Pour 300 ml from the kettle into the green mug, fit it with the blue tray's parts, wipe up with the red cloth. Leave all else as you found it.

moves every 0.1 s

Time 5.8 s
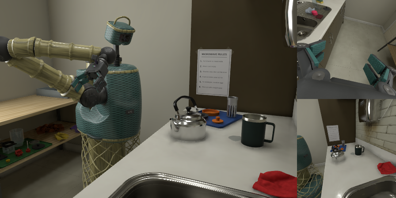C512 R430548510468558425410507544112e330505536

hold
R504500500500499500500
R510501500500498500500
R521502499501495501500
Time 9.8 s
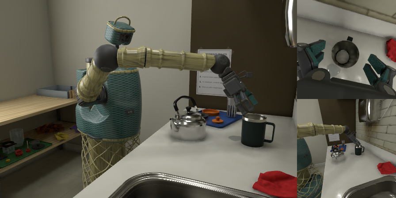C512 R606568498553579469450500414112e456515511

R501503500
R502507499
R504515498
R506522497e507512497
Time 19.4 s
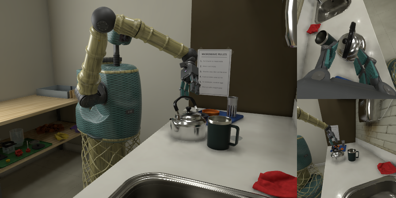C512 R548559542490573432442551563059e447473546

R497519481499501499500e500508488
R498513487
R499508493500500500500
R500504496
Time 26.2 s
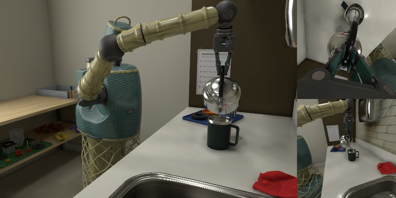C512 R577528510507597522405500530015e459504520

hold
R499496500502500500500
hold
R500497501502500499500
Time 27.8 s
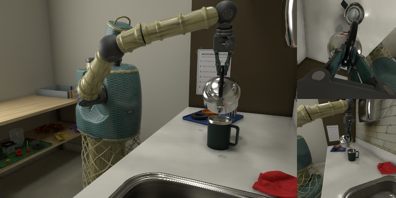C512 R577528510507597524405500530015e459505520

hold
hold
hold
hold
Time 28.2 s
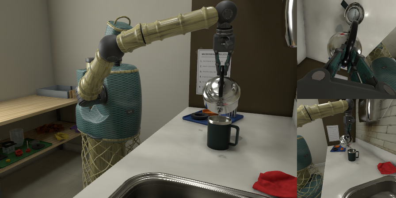C512 R577528510507597524405500530015e459505520

hold
hold
hold
hold
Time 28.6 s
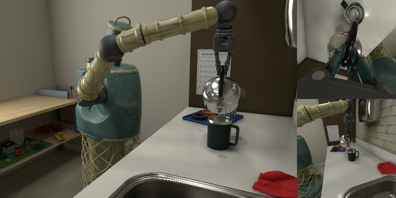C512 R577528510507597524405500530015e459505520

hold
hold
hold
hold
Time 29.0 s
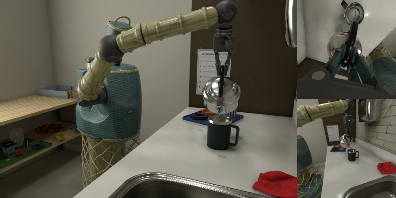C512 R577528510507597524405500530015e459505520

hold
hold
hold
hold
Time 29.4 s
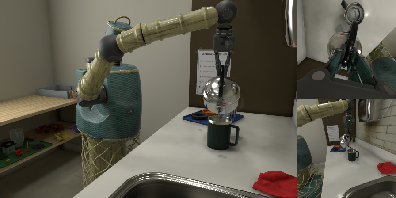C512 R577528510507597524405500530015e459505520

hold
hold
hold
hold
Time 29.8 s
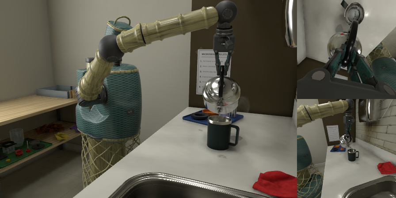C512 R577528510507597524405500530015e459505520

hold
hold
hold
hold
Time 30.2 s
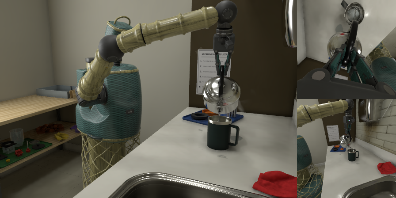C512 R577528510507597524405500530015e459505520

hold
hold
hold
hold
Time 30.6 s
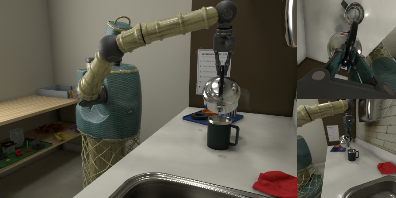C512 R577528510507597524405500530015e459505520

hold
hold
hold
hold
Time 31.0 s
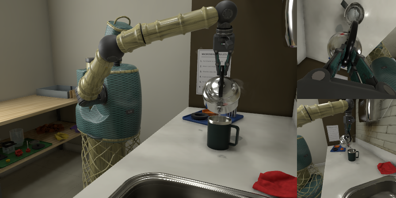C512 R577528510507597524405500530015e459505520

hold
hold
hold
hold
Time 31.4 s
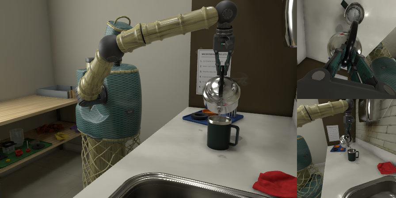C512 R577528510507597524405500530015e459505520

hold
hold
hold
hold
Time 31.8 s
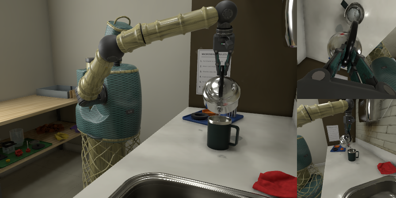C512 R577528510507597524405500530015e459505520

hold
hold
hold
hold
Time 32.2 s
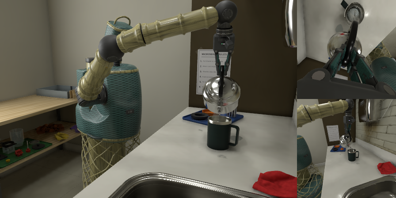C512 R577528510507597524405500530015e459505520

hold
hold
hold
hold
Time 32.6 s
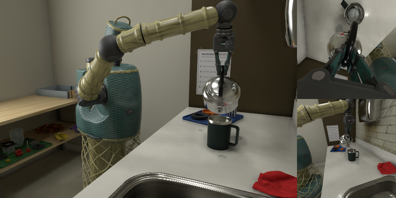C512 R577528510507597524405500530015e459505520

hold
hold
hold
hold
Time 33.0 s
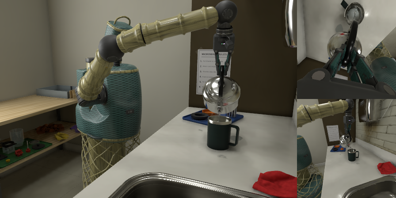C512 R577528510507597524405500530015e459505520

hold
hold
hold
hold
